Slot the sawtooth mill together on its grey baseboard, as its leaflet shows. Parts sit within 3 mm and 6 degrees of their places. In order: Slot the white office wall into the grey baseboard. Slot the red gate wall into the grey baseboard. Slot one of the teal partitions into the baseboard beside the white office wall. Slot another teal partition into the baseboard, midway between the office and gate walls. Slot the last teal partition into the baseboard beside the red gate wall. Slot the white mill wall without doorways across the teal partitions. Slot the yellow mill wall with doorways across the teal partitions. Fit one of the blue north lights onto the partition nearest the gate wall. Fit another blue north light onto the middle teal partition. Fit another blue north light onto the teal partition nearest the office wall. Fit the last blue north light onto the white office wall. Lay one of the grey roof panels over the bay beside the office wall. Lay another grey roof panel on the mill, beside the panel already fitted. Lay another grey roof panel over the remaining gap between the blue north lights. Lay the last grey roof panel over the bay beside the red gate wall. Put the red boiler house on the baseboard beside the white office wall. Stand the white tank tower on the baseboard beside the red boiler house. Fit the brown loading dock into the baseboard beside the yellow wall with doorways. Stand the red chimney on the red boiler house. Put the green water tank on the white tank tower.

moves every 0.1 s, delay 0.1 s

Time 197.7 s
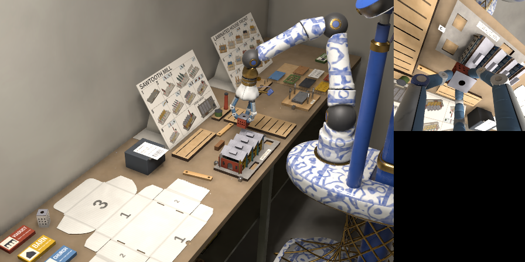C532 R548761703492600498450494413036t500478645i524514646m476514646e627666706

R516539512500502501500e502509514
R508535506500502501500e493507512
R502525502e490505508
R500516501500501500500
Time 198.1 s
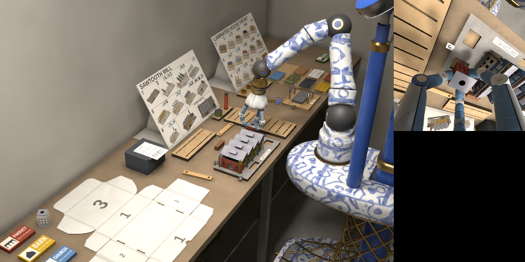C532 R556776709490599497448492415036t500478645i524514646m476515646e630669711

R500508500
hold
R500500500t500507497i481494492
hold
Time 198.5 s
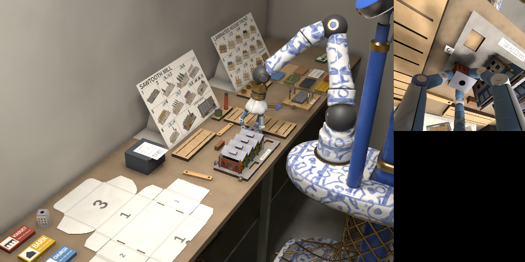C532 R556781710490599497447492416036t500478645i524514646m476515646e627670713

hold
Ri482494493
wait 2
R500499501499499502500
R500499503498499504500
hold
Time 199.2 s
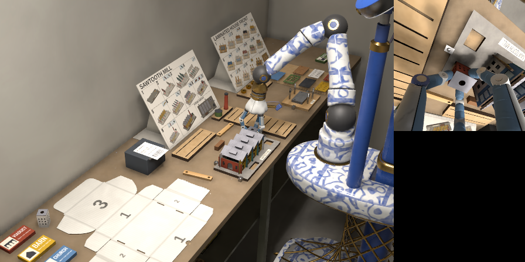C532 R556781710489599497448491415036t500478645i524514646m476514646e628670713

R500501501
R500503499t500506498m519494493
R500503500
R502502501
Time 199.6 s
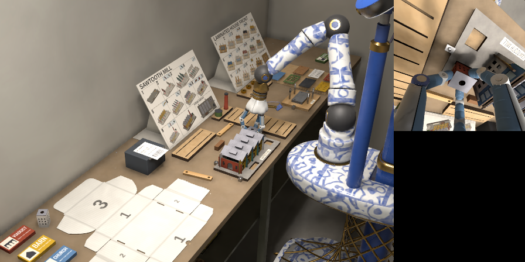C532 R556781710487599495448489415036t500478645i524514646m476514646e630671714

R503501501i481495493
R501501500501500497500m519495492
R498501500501500494500
R497502500501500492500i481494492m518495493
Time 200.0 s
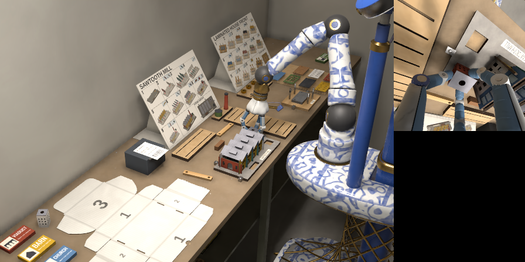C532 R556782710488599496448490415036t500478645i524514646m476515646e629671714

R497503499501500493500t500505498i482495493
R497503499501500496500
R498503500i481494492
R499503500m519495492
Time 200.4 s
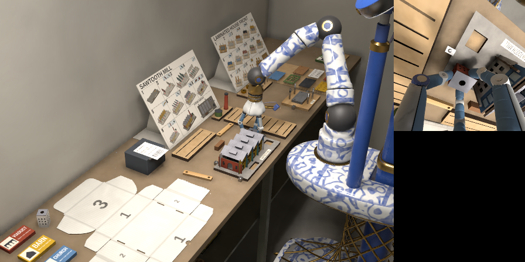C532 R555783710498600497447496415036t500478645i524515646m476515646e622672715

R500503500
Ri482495493
R500501500m518496493
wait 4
Rm519496493
Ri481495493
Rt500504499
hold
Rt500503499i486496495m514496495
R500500500t500501500i495499499m505499499
Rt500499500i501500500m500501500
Ri501501500m499501500
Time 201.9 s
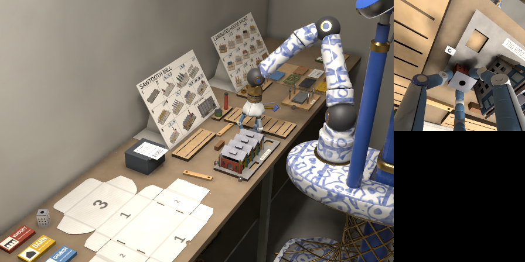C532 R555784710498600497447496415040t500477646i526515646m474516646e622673716

Rt500498500i501501500m499501500
Rt500497500i501501500m498501500
Rt500492500i505503500m495503500
Rt500489500i508505500m492505500
Rt500490500i506503500m494503500
Ri502501500m497501500
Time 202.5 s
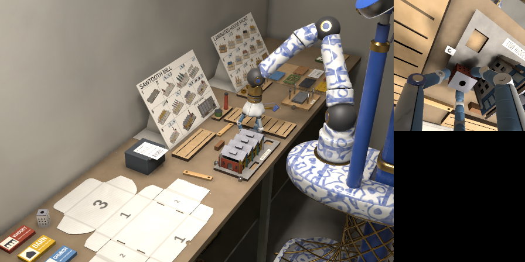C532 R555784710498600497447496415051t500470646i530518646m470518646e622673716

Rm500499500
R500498500t500495500i502501500m498501500
R500491500
R499484500
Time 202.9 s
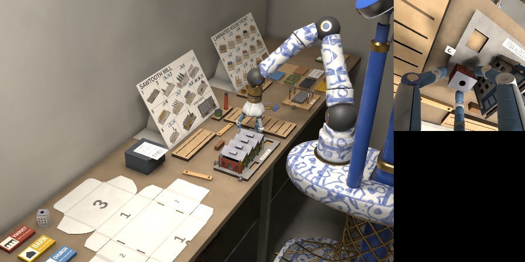C532 R555784710498600497447496415059t500463646i533519646m467519646e622673716

R493479504500498500500
R485477509501495501500
R475476515502494502500
R468475518502493502500
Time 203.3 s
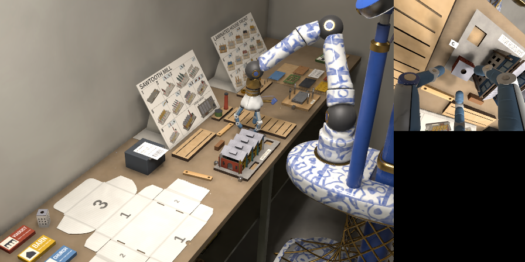C532 R551774713497600498451497413065t500460646i535520646m465520646e623672714

R464476520502492502500
R463477521502492503500
R462478521503492503500e480514512
R463479521503493502500e478515511
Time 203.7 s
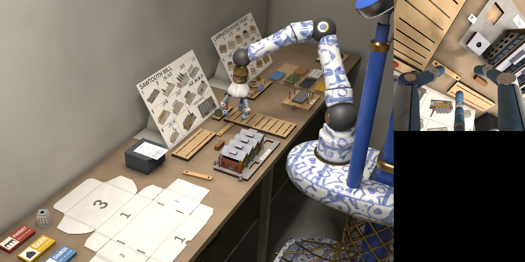C532 R535764722493600500461498408065t500460646i535520646m465520646e615677719

R467482519503494502500
R472485516502494502500
R479490512502496502500
R485495509502497502500
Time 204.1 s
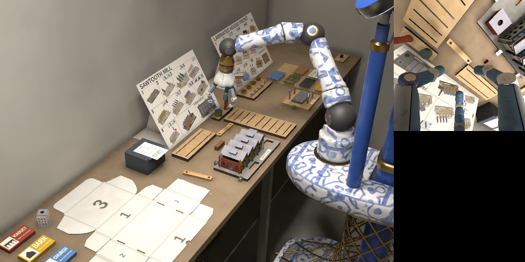C532 R523757729492600502470500405065t500460646i535520646m465520646e608681722

R492498504
hold
hold
hold
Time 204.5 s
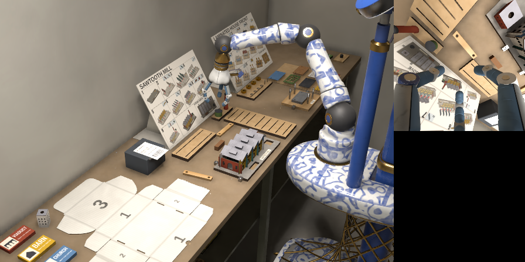C532 R519756731490599504472501404065t500460646i535520646m465520646e605683722

B500501500
B500504500
R500500500 B500507500
B501512500
B501516500
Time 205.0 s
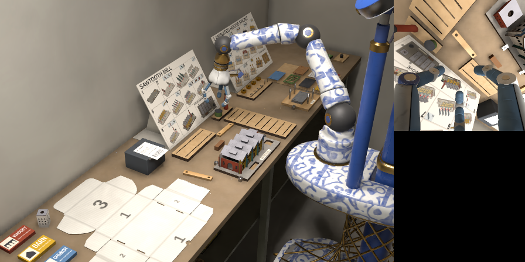C532 R518756730490599504472501404065t500460646i535520646m465520646e605683721

B501520500
B501524500
B501527500
B501531500
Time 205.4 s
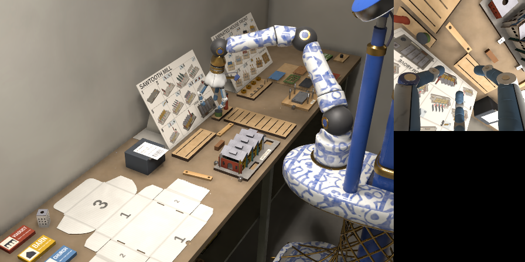C532 R513756723490599504472501404065t500460646i535520646m465520646e600683714

B502535501
B502538501
B502541500
B502545500
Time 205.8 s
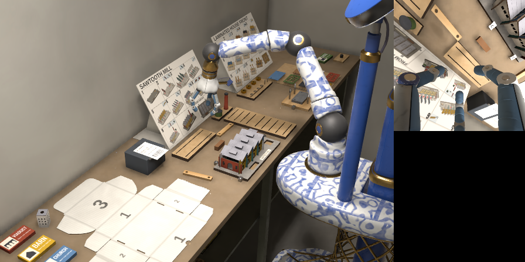C532 R505756711490599504472501404065t500460646i535520646m465520646e592683702

B502548500
B502549501
B502551500
B502554500
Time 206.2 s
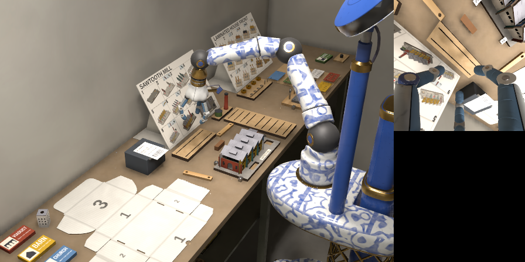C532 R494756694490599504472501404065t500460646i535520646m465520646e581683685

B503557500
B503559501
B503559501
B503560500
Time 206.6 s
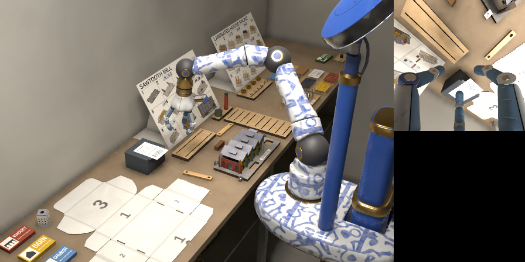C532 R480756674490599504472501404065t500460646i535520646m465520646e567683665

B503561500
B502563501
B502563501
B503562500
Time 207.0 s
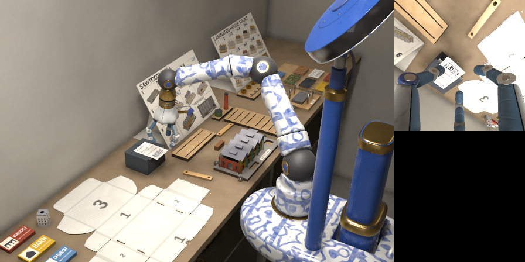C532 R466756651490599504473501404065t500460646i535520646m465520646e553683643

B503562500
B503563500
B503563501
B503561501
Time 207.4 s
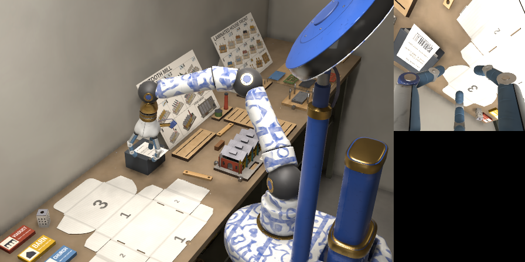C532 R451756629490599504473501404065t500460646i535520646m465520646e538683620

B503558500
B503558500
B502557500
B502554501
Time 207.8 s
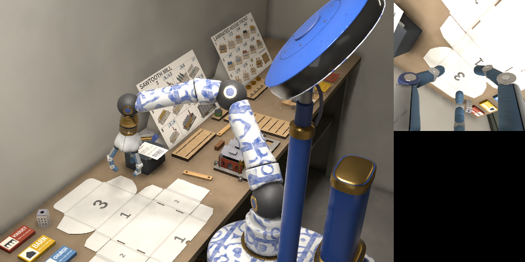C532 R437756608490599504473501404065t500460646i535520646m465520646e523683599

B502552500
B503550500
B502548500
B502544501
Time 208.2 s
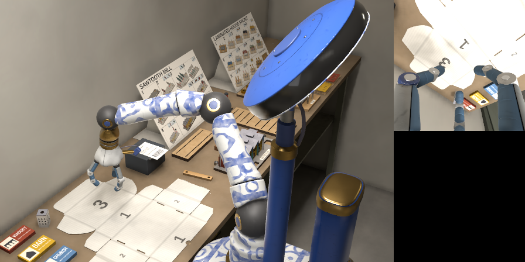C532 R424756588490599504473501404065t500460646i535520646m465520646e511683579

B502541501
B502538500
B501535500
B501531500
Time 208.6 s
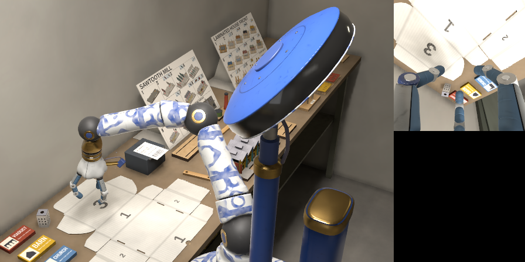C532 R414756573490599504473501404065t500460646i535520646m465520646e501683564

B501528500
B501524500
B501520500
B501515500
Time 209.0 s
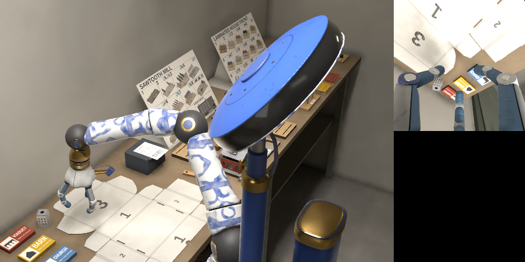C532 R408756562490599504473501404065t500460646i535520646m465520646e494683554

B501512500
B501508500
hold
hold
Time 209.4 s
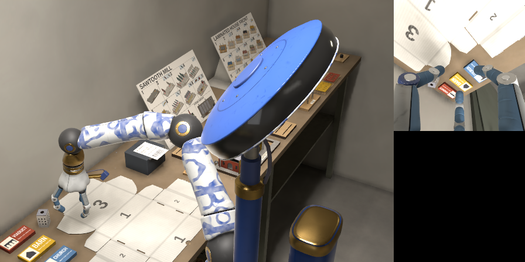C532 R404756558490599504473501404065t500460646i535520646m465520646e491683549

hold
hold
R491503505501498500500
R482507512501496501500
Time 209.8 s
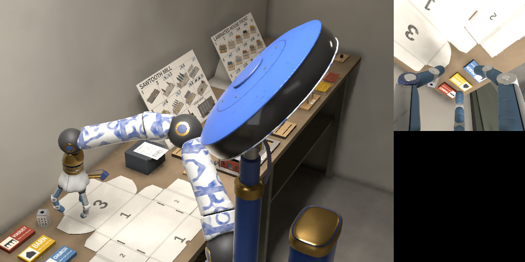C532 R404756558490599504473501404065t500460646i535520646m465520646e491683549

R472511518502495502500
R466512521503494502500
R462513523503493502500
R460514524503492502500
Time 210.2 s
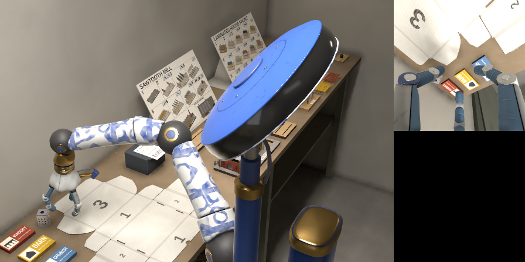C532 R394760565488599505480503402065t500460646i535520646m465520646e481690552

R460515524504492503500
R461515523504493503500
R465515521504494502500
R472516517503495502500
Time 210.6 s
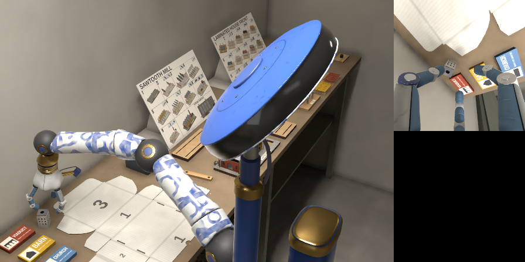C532 R377767575485599507491506401065t500460646i535520646m465520646e465705549

R481514512503496502500
R489511507503497502500
R495506503
hold
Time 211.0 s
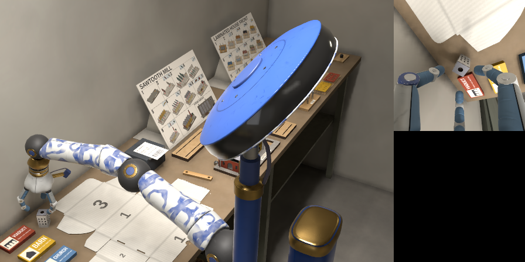C532 R369774580483598510497509400065t500460646i535520646m465520646e455716544

hold
R500499501500500500500
hold
hold
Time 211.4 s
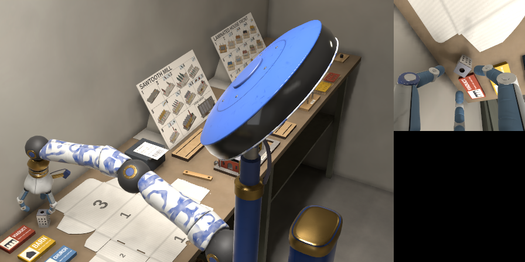C532 R368774581483598510497510401065t500460646i535520646m465520646e454717544

R500500499
hold
hold
hold
R502504500500499500500t500504500i496498500m504498500
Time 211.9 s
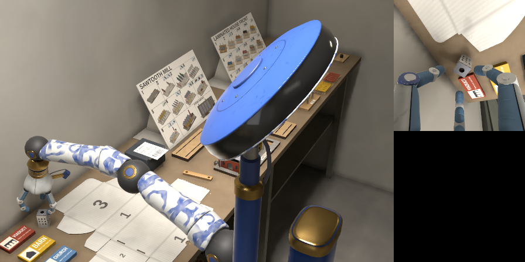C532 R368774581483598510497510401065t500460646i535520646m465520646e454717544

R503509500500498499500
R503513501i496498500m504497500
R501515500t500504500i496498500m504497500
R500513500i496498500m504498500
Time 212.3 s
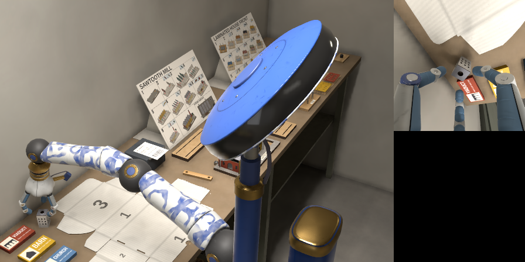C532 R369778581484598510499510401057t500463646i531518646m469518646e456718546

R500511500t500504500i496498500m504498500
R500508500t500504500i496498500m504498500
R500506500i496498500m503498500
Rt500503500i496498500m503498500
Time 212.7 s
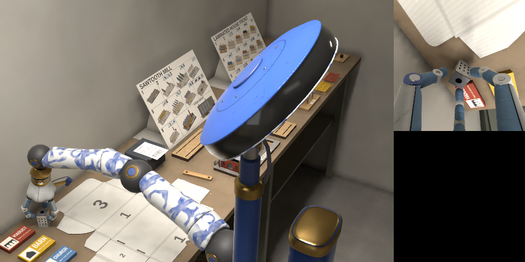C532 R369782581484598510499510401048t500468646i527516646m473516646e456719547

Rt500503500i496498500m503498500
Rt500503500i496497500m503498500
Rt500503500m503498500
Rt500503501i501500500m499500500
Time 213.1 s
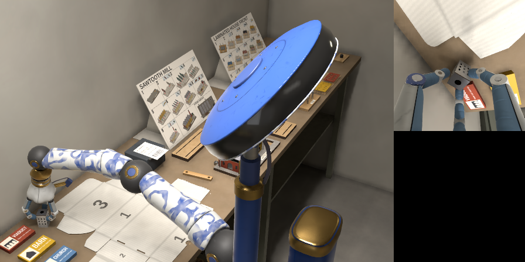C532 R369783581484598510499510401040t500471646i523514646m476514646e456719547

Rt500503501i501501500m499501500
Rt500504501
Rt500505500
Rt500506500
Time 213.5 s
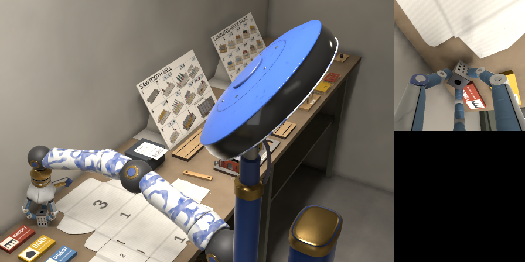C532 R369783581484598510499510401038t500475647i524514647m475514646e456719547

Rt500506500
Rt500505500
Rt500506500
Rt500506500
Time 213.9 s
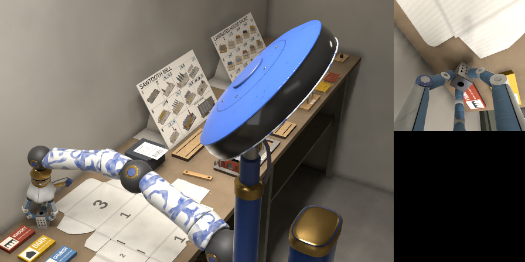C532 R369783581484598510499510401033t500482647i524514647m475514647e456719547

Rt500506500
Rt500506500
Rt500506500
Rt500506500
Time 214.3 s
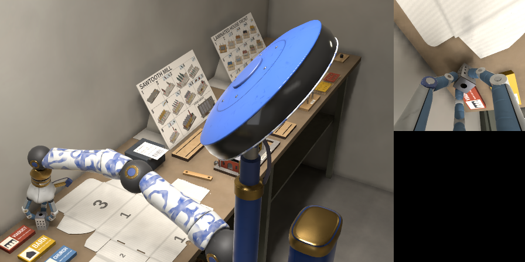C532 R369783581484598510499510401029t500489647i524514647m475514647e456719547

Rt500502499i499499500m501500500
Rt500505497i492495498m508495498
Rt500503500i498499500m502499500
Rt500501500
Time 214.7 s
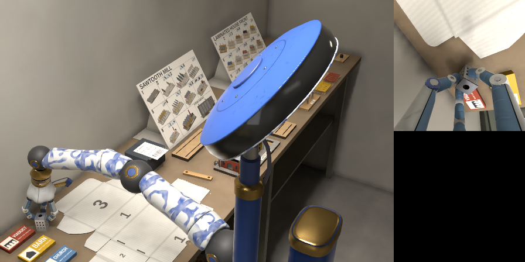C532 R369783581484598510499510401024t500494646i523513646m476514646e456719547

R501499500t500505497i493497497m506497497
R501493499t500509494i486493494m513493494
R502485497500501500500t500511493i483490492m517491492e506493501
R508478489500503501500e513481508
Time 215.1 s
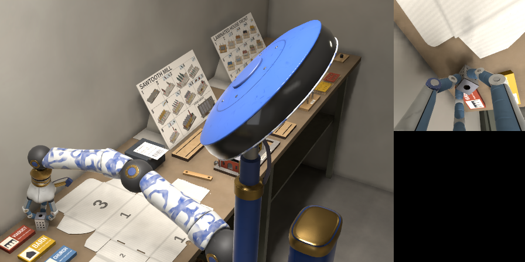C532 R369782581484598510499510401020t500496645i522512646m477513646e456718547

R515475481499504501500t500508495
R522474472499505501500i484492492
R525477466499506501500i484493493
R528480464499506501500
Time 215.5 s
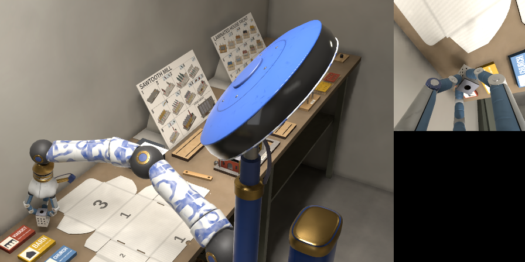C532 R376771571482598511492510401019t500497644i521511646m478512645e469702550

R529482463498506501500
R529483462498506500500
R529483461498506500500e526469490
R529484462498506500500e526472488
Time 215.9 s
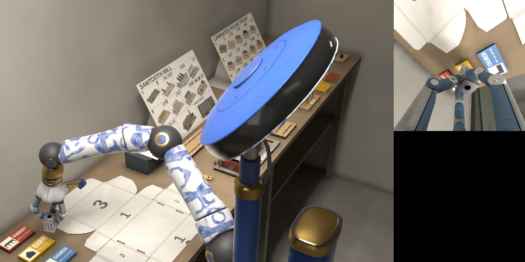C532 R388763555481597512484509402019t500497644i521511646m478512645e481686547

R528484463498506501500e524473485
R525486466499505501500e521476484
R521489470499504500500
R516494478498503500500
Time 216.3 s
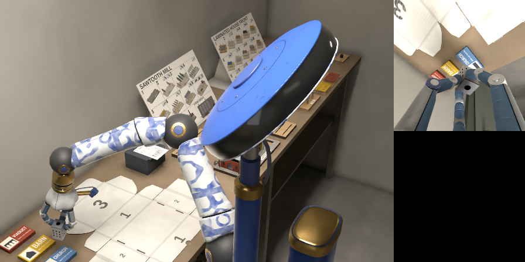C532 R398757542480597512476507403019t500497644i521511646m478512645e489677542

R511497485498503500500i483494492m515493494
R506498492
hold
hold
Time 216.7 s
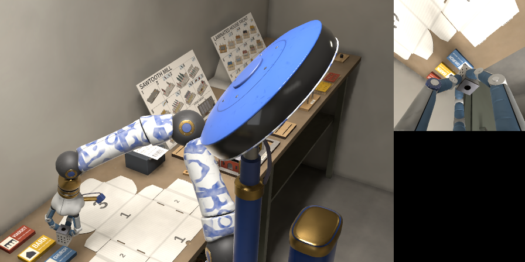C532 R403755535480597512472506404019t500497644i521511646m478512645e493673538

hold
hold
Rt500507496m516494493 B500499500
B500497500
B500494500
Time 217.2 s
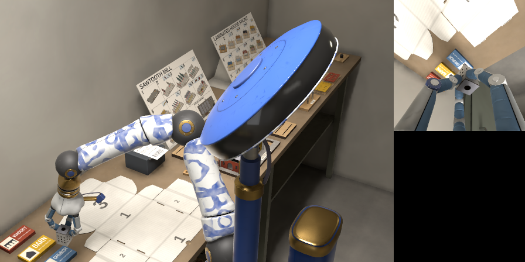C532 R403755535480597511472506404019t500497644i521512646m478512645e493673538

B500490500
B499486500
B499483500
B499480500
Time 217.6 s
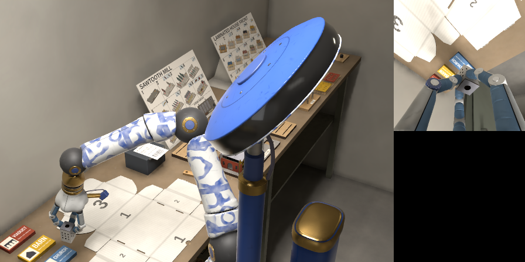C532 R405755539480597511472506404019t500497644i521512646m478512645e495673542

B499477500
B499473500
B499470499
B499467499
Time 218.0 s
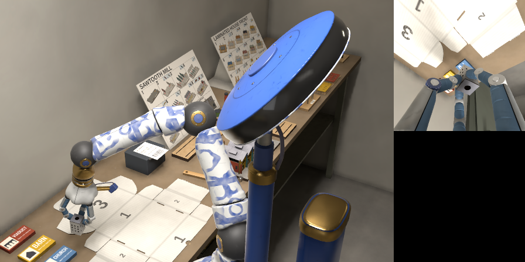C532 R411755548480597511472506404019t500497644i521512646m478512645e501673550

Rt500506497i483494492m517494493 B498464500
B498462500
B498459500
B499456500
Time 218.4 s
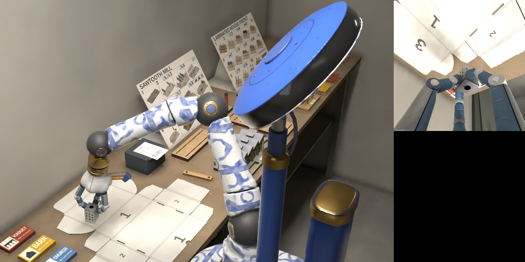C532 R420755561480597511472506404019t500497644i521512646m478513645e509673563

B499453500
B498451499
B497449499
B498447500
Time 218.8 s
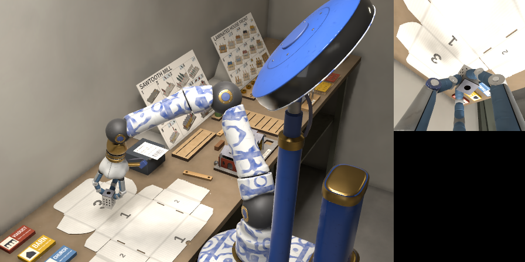C532 R431755579480597511472505404019t500497645i521512646m478513645e520673579

B498445500
B498443500
B497441499
B497440499
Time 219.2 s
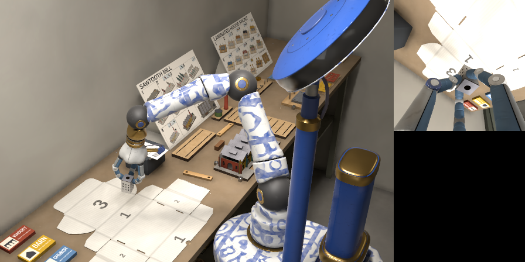C532 R444755599480597511472506404019t500497645i521512646m478513645e533673599

B498439499
B498439500
B498437500
B497437500
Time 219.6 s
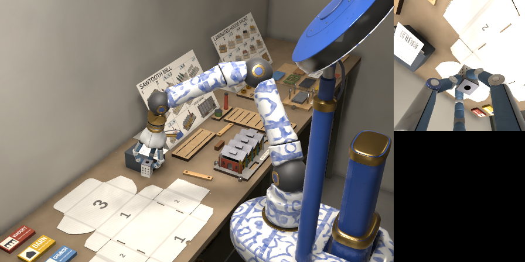C532 R458755621480597511472506404019t500497645i521512646m478513645e547673621

B497436500
Rt500505497i482494491 B497436499
B498435499
B498436500
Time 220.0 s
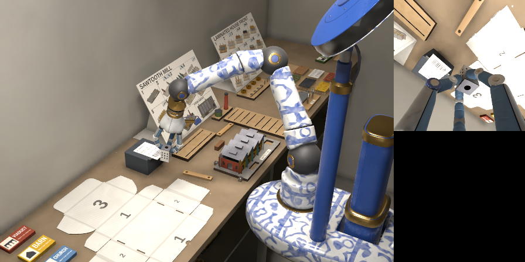C532 R474755644480597511472506404019t500497645i521511646m478512645e562673644

B498437500
B497437500
B497437499
B497438499
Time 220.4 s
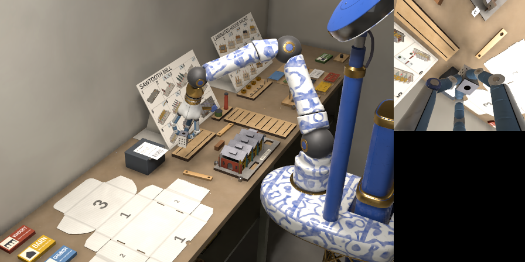C532 R489755667480597511472505404019t500497644i521511646m478512645e577673667

B498440500
Rt500505498m518495493 B498441500
B498442500
B497443499
